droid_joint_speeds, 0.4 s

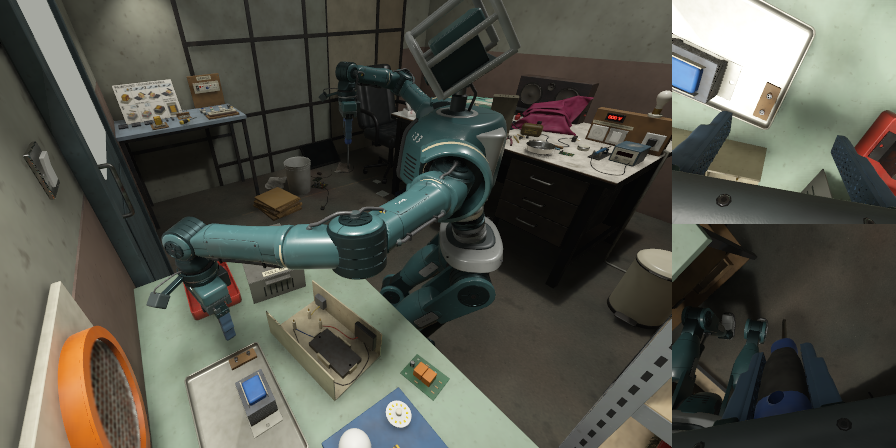R joints 120 60 -95 116 -67 102 -143, 371 -252 295, 0 1 -100, 36 -93 -1, 32. L joints 103 65 -110 70 -82 85 61, 492 507 139, -2 1 -100, 85 -53 -2, 94. Torso joints 374. Base. Camera 132 860 662, 21 -80 -56, -97 -24 -3

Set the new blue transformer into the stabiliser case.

[-0.02, 0.03, -0.01, -0.02, -0.02, 0.00, -0.04, 1.00, 0.01, -0.02, 0.00, 0.01, -0.01, 0.01, 0.03, 0.15, 0.000, -0.081, 0.092, 0.399]
